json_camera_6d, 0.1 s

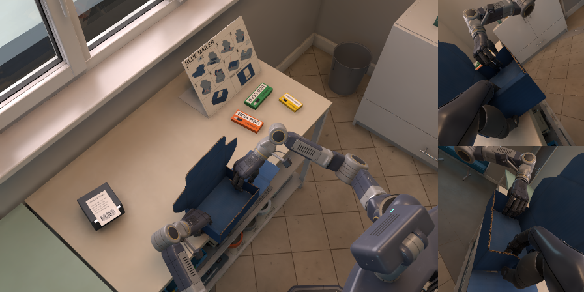R 91 147 1620, -13 71 70, -83 30 -47, 19, tips 15 30 124, 24 64 125, 6 64 125, -10 40 64, -21 39 62. L -55 293 1545, 11 43 90, -63 72 -27, 4, tips 16 -39 123, 21 -59 125, 4 -59 124, -12 -59 122, -27 -64 109. Base. Camera 1458, 1 -56 -83
{"right": {"position": [0.091, 0.147, 1.620], "rotation": [0.543, 0.640, -0.544, -0.829, 0.305, -0.469], "gripper": 0.019, "thumb": [0.015, 0.030, 0.124], "index": [0.024, 0.064, 0.125], "middle": [0.006, 0.064, 0.125], "ring": [-0.010, 0.040, 0.064], "little": [-0.021, 0.039, 0.062]}, "left": {"position": [-0.055, 0.293, 1.545], "rotation": [0.765, 0.538, -0.354, -0.634, 0.724, -0.270], "gripper": 0.004, "thumb": [0.016, -0.039, 0.123], "index": [0.021, -0.059, 0.125], "middle": [0.004, -0.059, 0.124], "ring": [-0.012, -0.059, 0.122], "little": [-0.027, -0.064, 0.109]}, "base": [0.000, 0.000, 0.000]}

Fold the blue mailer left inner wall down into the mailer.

{"right": {"position": [0.091, 0.149, 1.623], "rotation": [0.542, 0.631, -0.556, -0.832, 0.306, -0.463], "gripper": 0.020, "thumb": [0.015, 0.029, 0.124], "index": [0.024, 0.064, 0.125], "middle": [0.006, 0.065, 0.125], "ring": [-0.010, 0.040, 0.068], "little": [-0.021, 0.039, 0.063]}, "left": {"position": [-0.055, 0.295, 1.548], "rotation": [0.767, 0.534, -0.356, -0.632, 0.726, -0.272], "gripper": 0.000, "thumb": [0.017, -0.053, 0.117], "index": [0.021, -0.050, 0.121], "middle": [0.004, -0.053, 0.121], "ring": [-0.012, -0.054, 0.120], "little": [-0.026, -0.064, 0.109]}, "base": [0.000, 0.000, 0.000]}
